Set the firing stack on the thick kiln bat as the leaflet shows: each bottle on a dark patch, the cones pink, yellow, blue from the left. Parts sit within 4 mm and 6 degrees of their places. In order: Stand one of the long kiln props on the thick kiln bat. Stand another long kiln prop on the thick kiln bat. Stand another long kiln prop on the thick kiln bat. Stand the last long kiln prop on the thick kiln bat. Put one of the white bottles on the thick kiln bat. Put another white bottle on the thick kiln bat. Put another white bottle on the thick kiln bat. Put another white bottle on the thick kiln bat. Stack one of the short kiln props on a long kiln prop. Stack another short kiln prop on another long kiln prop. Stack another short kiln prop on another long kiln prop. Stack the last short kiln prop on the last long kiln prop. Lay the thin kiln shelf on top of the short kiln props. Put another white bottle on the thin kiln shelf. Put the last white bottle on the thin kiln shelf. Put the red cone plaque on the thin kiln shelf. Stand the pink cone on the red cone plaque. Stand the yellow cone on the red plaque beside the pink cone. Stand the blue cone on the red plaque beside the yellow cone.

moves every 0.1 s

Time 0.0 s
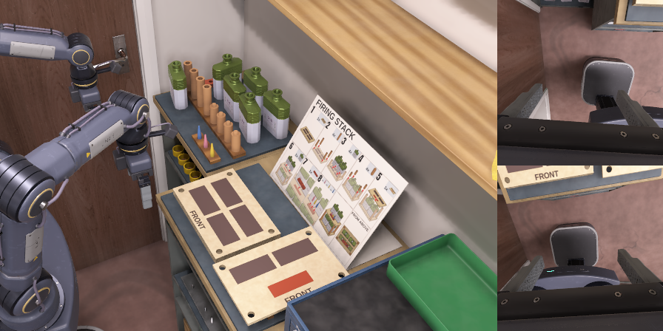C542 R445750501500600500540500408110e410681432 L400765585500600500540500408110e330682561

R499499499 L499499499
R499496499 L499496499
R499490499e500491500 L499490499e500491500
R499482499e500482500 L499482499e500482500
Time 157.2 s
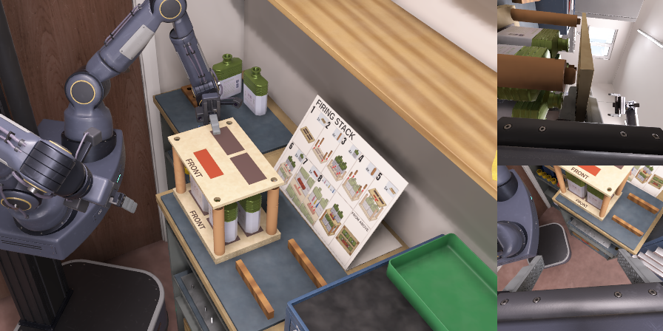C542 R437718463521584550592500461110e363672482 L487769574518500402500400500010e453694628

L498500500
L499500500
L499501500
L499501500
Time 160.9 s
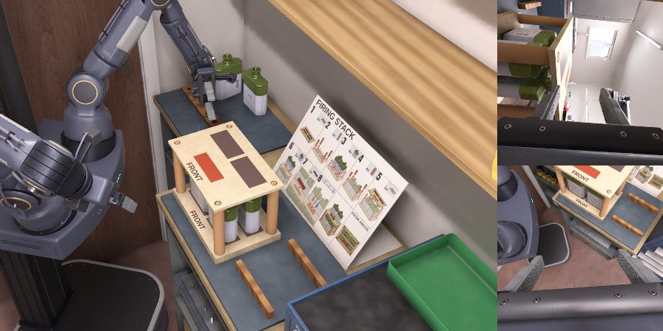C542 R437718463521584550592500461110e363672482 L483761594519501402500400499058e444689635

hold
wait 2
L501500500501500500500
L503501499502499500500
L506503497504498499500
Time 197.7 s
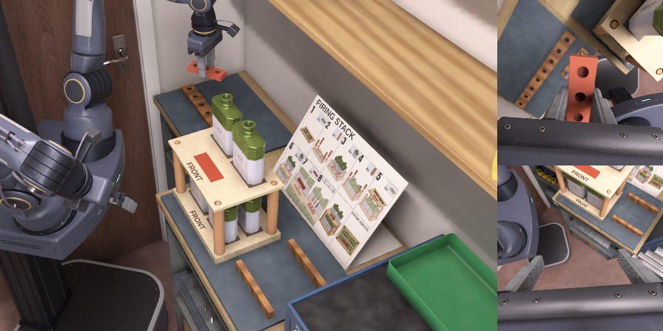C542 R437718463521584550592500461110e363672482 L479741612500600500450500413034e405671634

L500466458500510500500
L500466458500511500500
L501468458499511500500
L501471455499511500500
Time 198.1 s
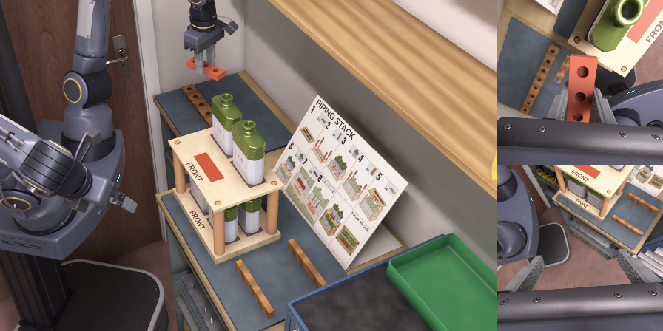C542 R437718463521584550592500461110e363672482 L480726593500600500437500422034e411671630

L500477453500511500500
L500486449500513500500
L501496448500513500500
L501510451499512500500
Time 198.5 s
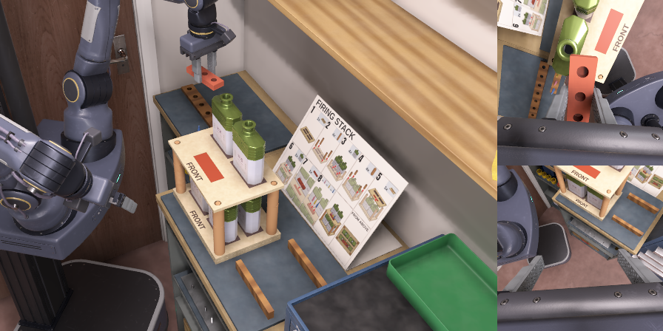C542 R437718463521584550592500461110e363672482 L481720571499600501424500435034e420672619

L500521455499511499500
L500533464499510499500e512503479
L500542472500507500500
L500546476499506500500
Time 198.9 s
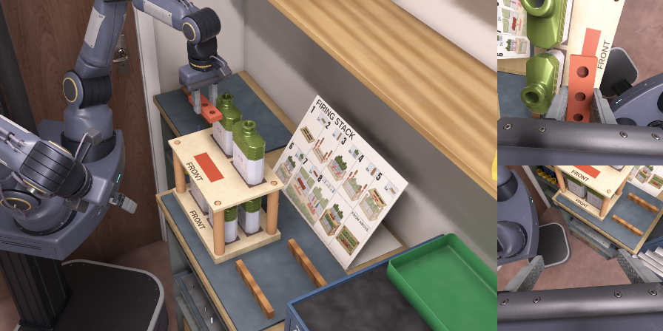C542 R437718463521584550592500461110e363672482 L481731556500600500416500446034e426673610

L500549477499506500500
L500549481500505500500
L500547485500504499500
L500541490499503499500
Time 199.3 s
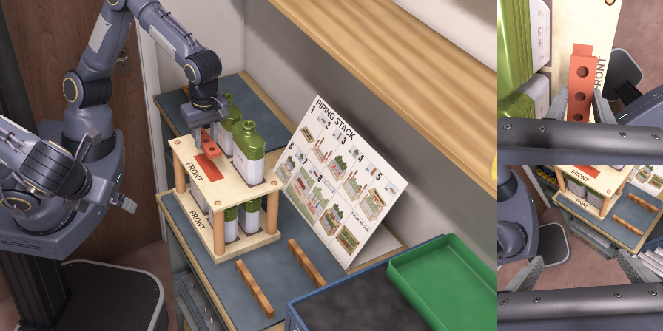C542 R437718463521584550592500461110e363672482 L481755545500600501412500453034e432676603

L499530495
L499514500
L499503501500500500500
hold
